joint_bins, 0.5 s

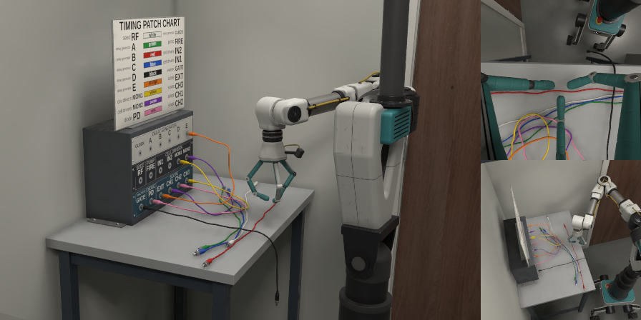R joints 92 71 -99 138 87 -85 -5, 393 -270 47, -7 2 -100, 32 95 0, 24, tips 0 -18 168, 16 9 168, -16 9 168. Torso joints 363. Base. Camera -414 1269 656, 50 -83 -26, -85 -52 2

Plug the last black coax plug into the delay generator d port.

130 80 126 133 133 127 115 35 128 128 128 128 128 128 128 128 128 129 128 128 128
